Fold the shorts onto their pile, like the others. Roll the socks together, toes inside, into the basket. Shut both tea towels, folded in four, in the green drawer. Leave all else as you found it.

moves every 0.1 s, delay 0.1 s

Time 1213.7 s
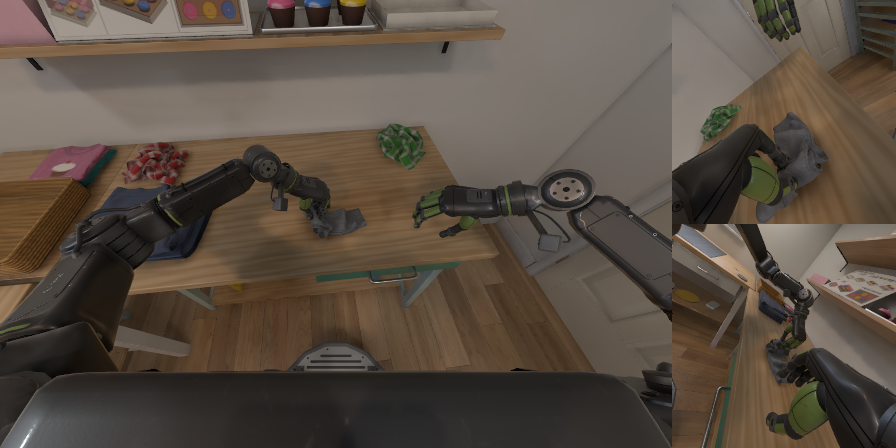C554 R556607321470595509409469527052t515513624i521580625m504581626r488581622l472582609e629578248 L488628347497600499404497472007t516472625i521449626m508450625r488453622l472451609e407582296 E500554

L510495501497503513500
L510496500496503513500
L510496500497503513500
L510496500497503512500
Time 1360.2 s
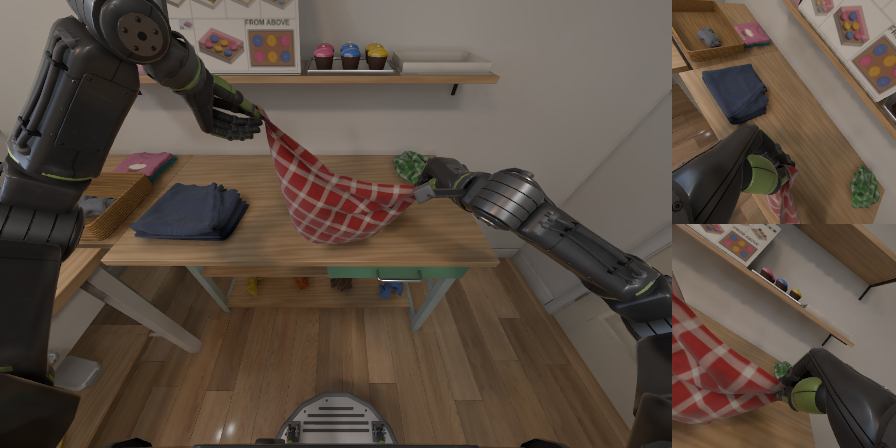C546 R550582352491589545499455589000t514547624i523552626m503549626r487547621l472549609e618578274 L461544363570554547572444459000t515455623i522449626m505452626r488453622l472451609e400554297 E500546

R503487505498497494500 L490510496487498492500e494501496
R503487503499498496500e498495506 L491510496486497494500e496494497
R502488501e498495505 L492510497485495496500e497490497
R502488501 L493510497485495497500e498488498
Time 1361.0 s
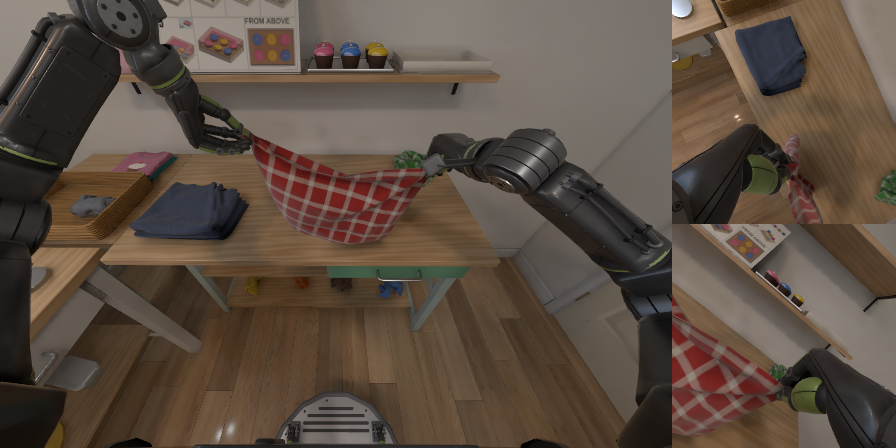C546 R553572356497591542492458590000t514547624i523553626m503549627r487547621l472549609e616572279 L454554361575558532562422497000t516455623i523448626m505452626r488453622l472451609e396548294 E500546

R501490501 L494512497484495497500e503492501
R501489501 L494512497485495497500e503492501
R501488500 L494510497486495497500e504493502
L496505497491497498500e504496503
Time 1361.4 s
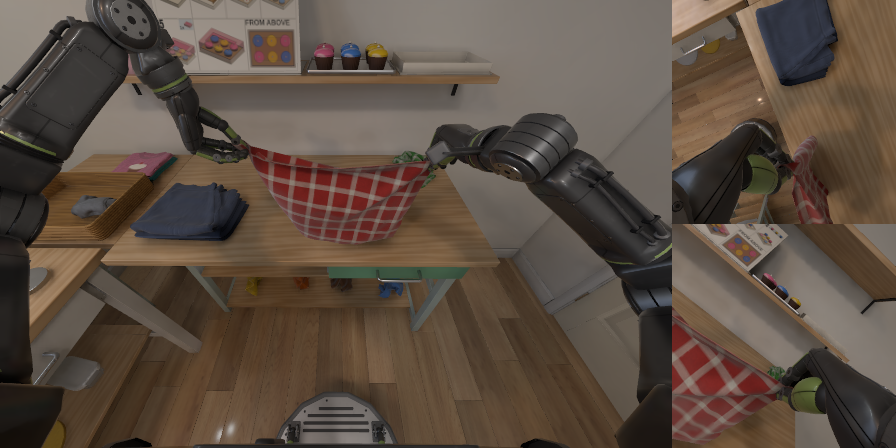C546 R553568357497591542492458590000t514547624i523553626m503550627r487547621l472549609e616570281 L451559359575561524558421519000t516455623i523448626m505453626r488453622l472451609e397545294 E500546

R500497499 L498501498497499499500e501498500
Le501498501
hold
hold
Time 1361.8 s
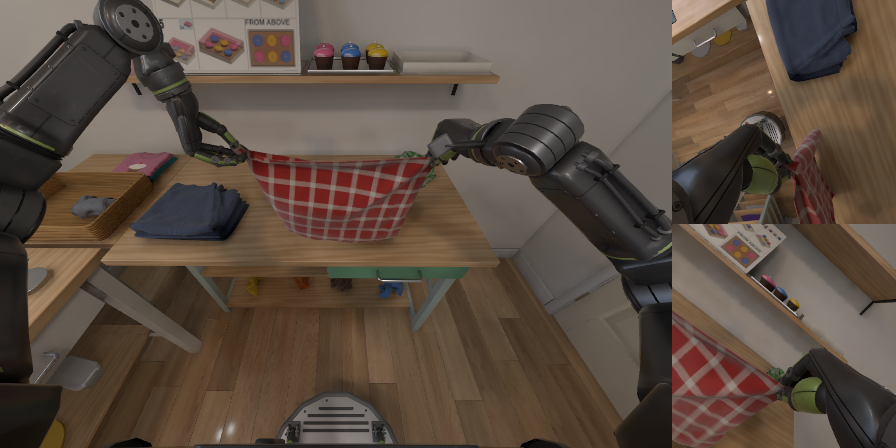C546 R553566357497591542492458590000t514548624i523552626m503550627r487547621l472549609e616570281 L450561359576562521556422527000t516455623i523448626m505453626r488453622l472451609e397543294 E500546

hold
L501499499
L501500499
hold
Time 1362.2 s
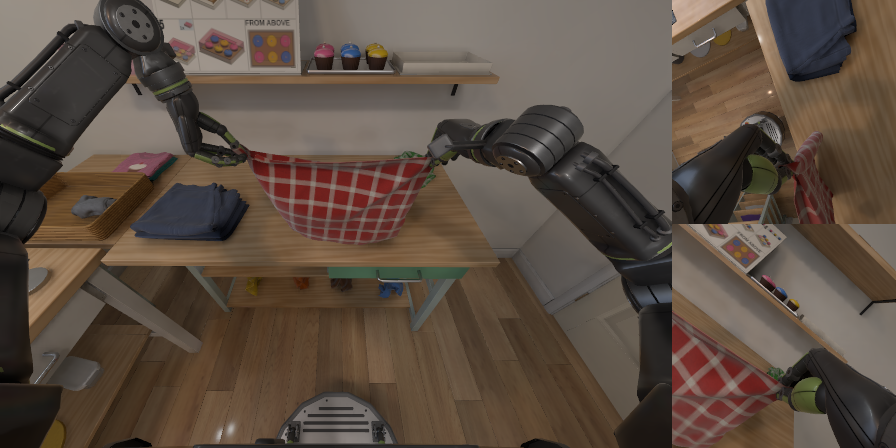C546 R554566357497591542492458590000t514548624i523552626m503550627r487547621l472549609e616570281 L450561359576562521556422527000t516455623i523448626m505453626r488453622l472451609e397544294 E500546

L500499499
hold
hold
R501495499 L497504498494498498500
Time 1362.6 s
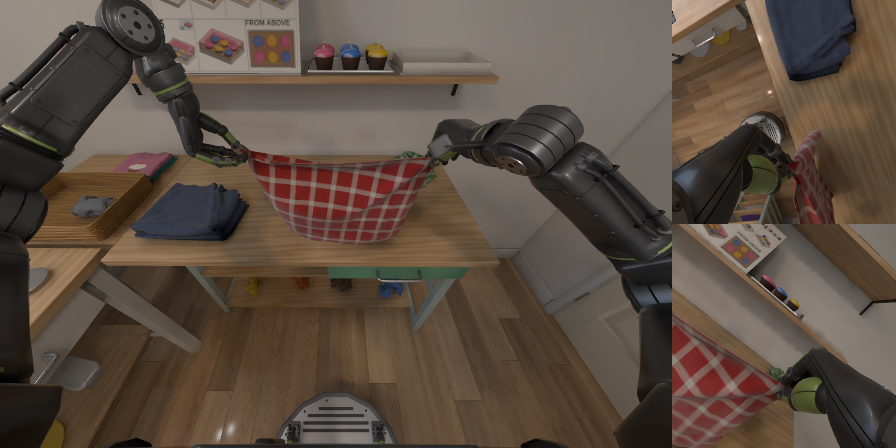C546 R554566357497591542492458590000t514548624i523552626m503550627r487547621l472549609e616570281 L450561359576562521556422527000t516455623i523448626m505453626r488453622l472451609e398544294 E500546

R501491500 L495508497488496497500e505496503
L496506498491497498500
L498501499
hold
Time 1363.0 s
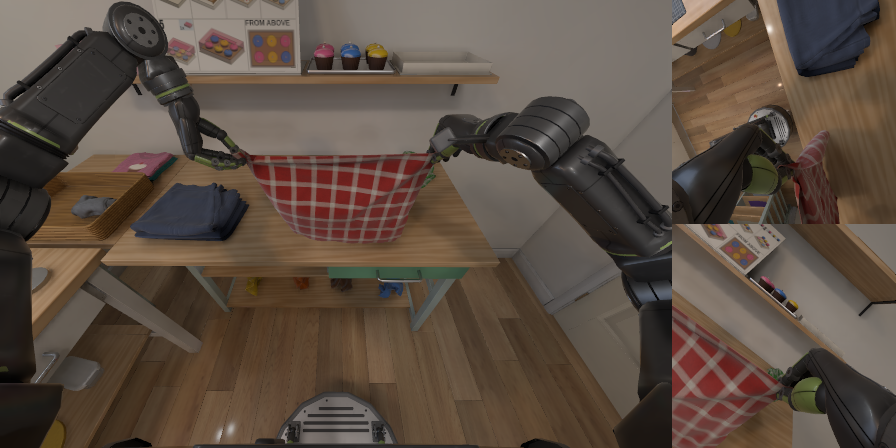C546 R554564357497591542492458590000t514548624i523552626m503550627r487547621l472549609e615569282 L449564359577562517552424538000t516455623i523448626m505453626r488453622l472451609e399543295 E500546

hold
hold
R500498499
hold
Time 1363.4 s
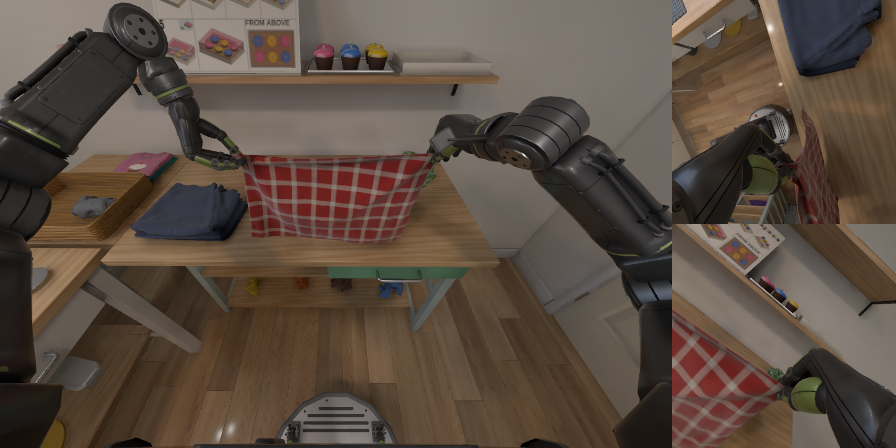C546 R554564357497591542492458590000t514548624i523552626m503550627r487547621l472549609e615569282 L449564359577562517553424538000t516455623i523448626m505453626r488453622l472451609e398543295 E500546

hold
hold
hold
hold
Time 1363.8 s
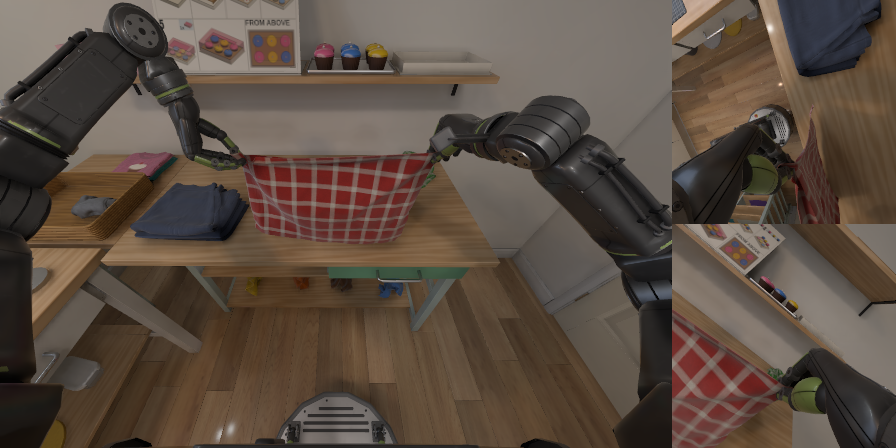C546 R554564357497591542492458590000t514548624i523552626m503550627r487547621l472549609e615569282 L449564359577562517553424538000t516455623i523448626m505453626r488453622l472451609e399543295 E500546

hold
hold
hold
hold
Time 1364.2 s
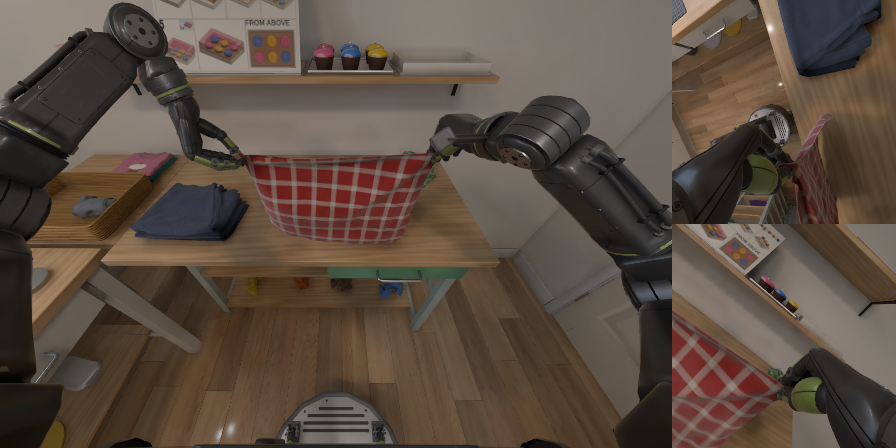C546 R554564357497591542492458590000t514548624i523552626m503550627r487547621l472549609e615569282 L449564359577562517553424538000t516455623i523448626m505453626r488453622l472451609e399543295 E500546

hold
hold
hold
hold
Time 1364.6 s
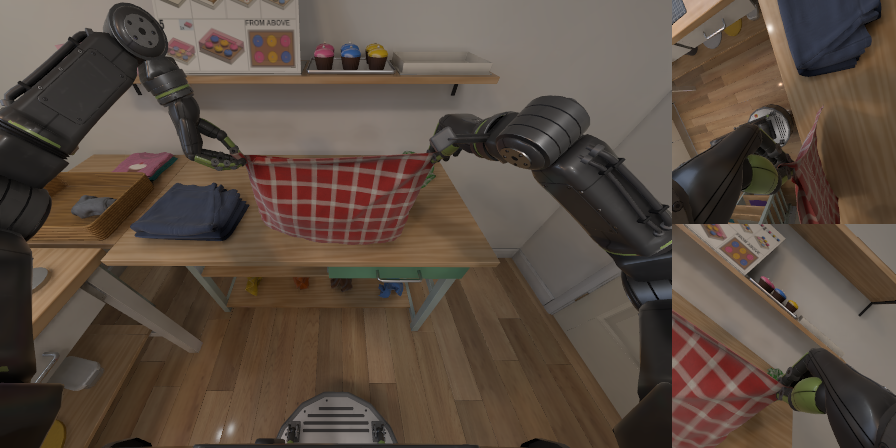C546 R554564357497591542492458590000t514548624i523552626m503550627r487547621l472549609e615569282 L449564359577562517553424538000t516455623i523448626m505453626r488453622l472451609e399543295 E500546

hold
hold
hold
hold
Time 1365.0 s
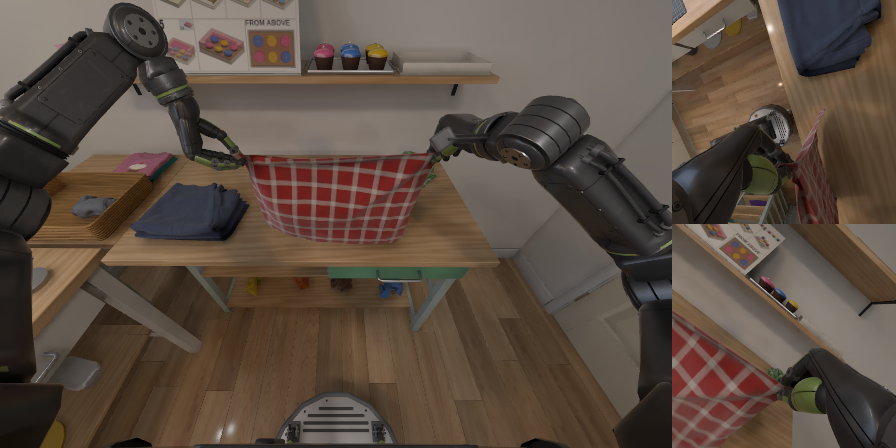C546 R554564357497591542492458590000t514548624i523552626m503550627r487547621l472549609e615569282 L449564359577562517553424538000t516455623i523448626m505453626r488453622l472451609e399543295 E500546

hold
hold
hold
hold
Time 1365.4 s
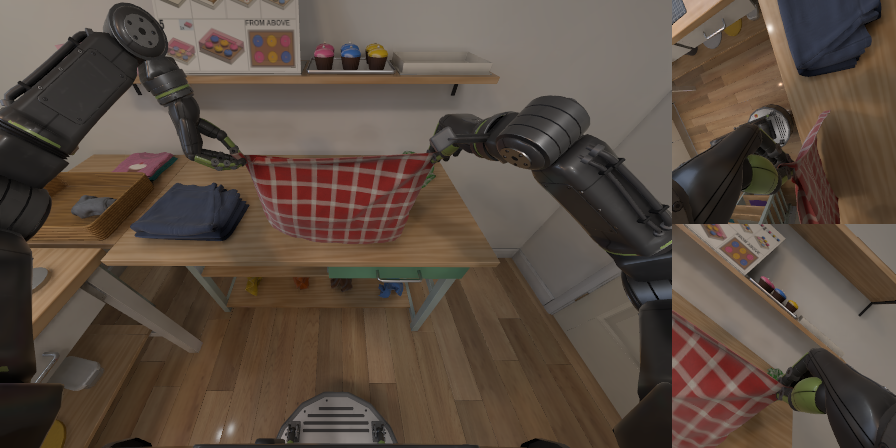C546 R554564357497591542492458590000t514548624i523552626m503550627r487547621l472549609e615569282 L449564359577562517553424538000t516455623i523448626m505453626r488453622l472451609e399543295 E500546

hold
hold
hold
hold
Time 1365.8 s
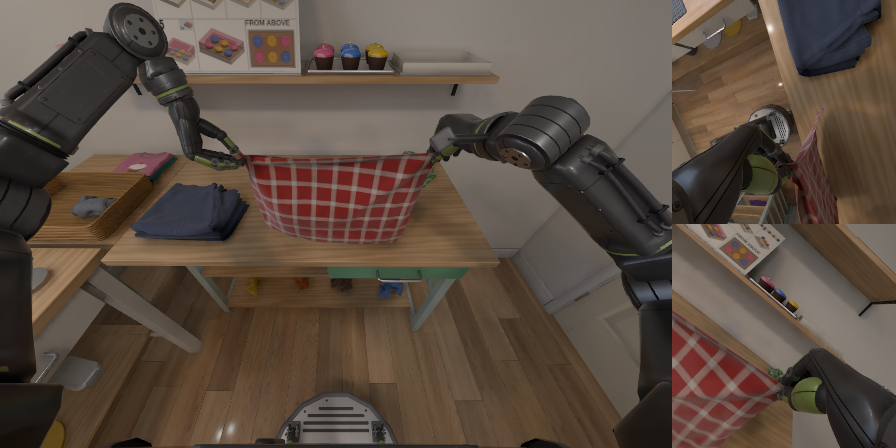C546 R554564357497591542492458590000t514548624i523552626m503550627r487547621l472549609e615569282 L449564359577562517553424538000t516455623i523448626m505453626r488453622l472451609e399543295 E500546

hold
hold
hold
hold
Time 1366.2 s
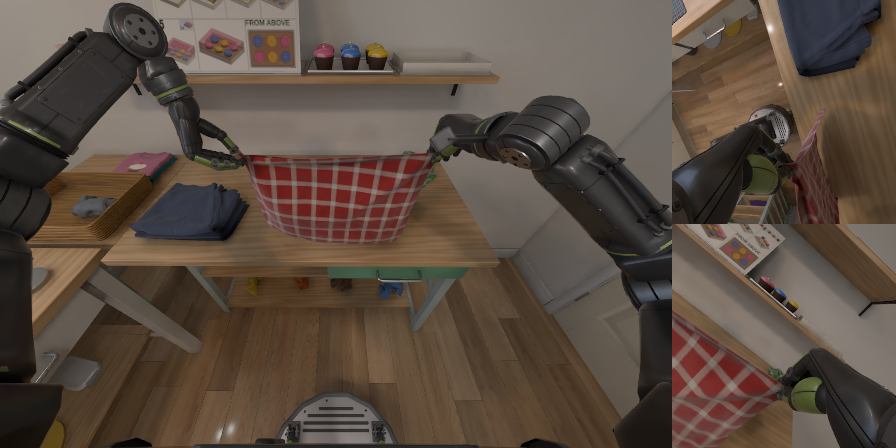C546 R554564357497591542492458590000t514548624i523552626m503550627r487547621l472549609e615569282 L449564359577562517553424538000t516455623i523448626m505453626r488453622l472451609e399543295 E500546

hold
hold
R501499499 L499499498
R502499499 L498499498e500495500
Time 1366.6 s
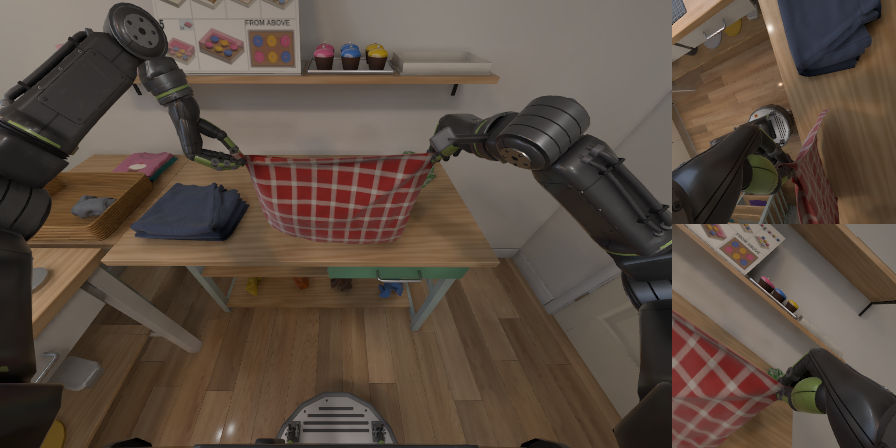C546 R554564357497591542492458590000t514548624i523552626m503550627r487547621l472549609e615569282 L449564359577562517553424538000t516455623i523448626m505453626r488453622l472451609e399543295 E500546

R503499498 L497499499e499493498
R503499498 L497498499e500494499
R502499499 L497499498e499496498
R502499499 L498499498e500496499
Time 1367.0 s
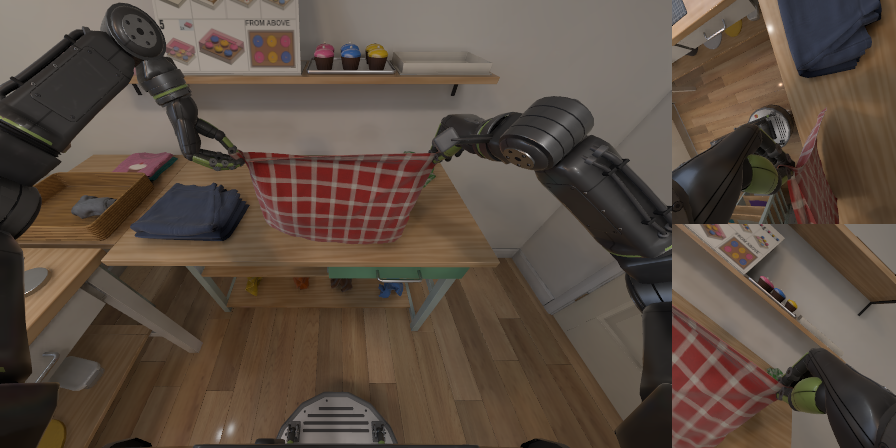C546 R555564357497591542492458590000t514548624i523552626m503550627r487547621l472549609e616569281 L448564359577562517553424538000t516455623i523448626m505453626r488453622l472451609e398541294 E500546

L498499499
hold
hold
hold
